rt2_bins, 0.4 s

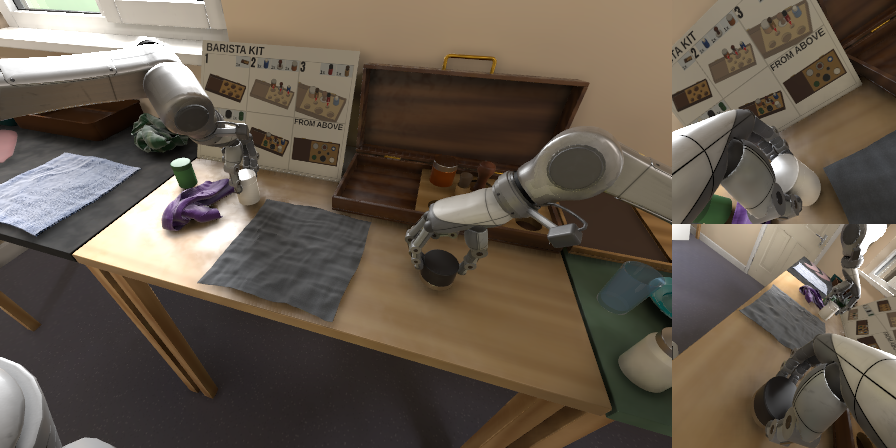R 507 -42 45, 0 0 -100, 7 100 0, 50, tips 13 16 134, 26 82 136, 7 83 136, -11 47 60. L 617 383 63, 0 0 -100, -99 -15 0, 42, tips 13 -17 134, 26 -75 136, 7 -75 136, -11 -45 61. Base. Head 17 41. Camera 136 26 430, 71 22 -66, 29 -96 0

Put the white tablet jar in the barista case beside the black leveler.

0 134 125 166 128 128 130 168 128 128 127 128 128 128 128 128 128 128 128 128 128 127 169 128 128 128 190 129 124 127 128 130 127 128 130 127 128 126 127 128 128 128 128 128
